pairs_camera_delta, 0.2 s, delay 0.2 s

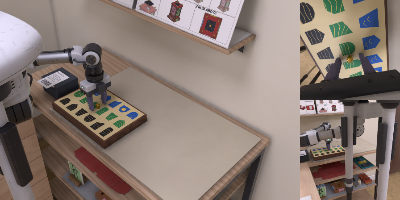R -206 16 1387, 0 80 60, 73 -41 55, 50. Base. Camera 1722, 1 -79 -61

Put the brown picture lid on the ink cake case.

position x=-9 y=-47 z=-58 rotation rx=+0.1 ry=+0.0 rz=-0.1 grip=+60 | base forward=+0 left=+0 turn_left=+0.0
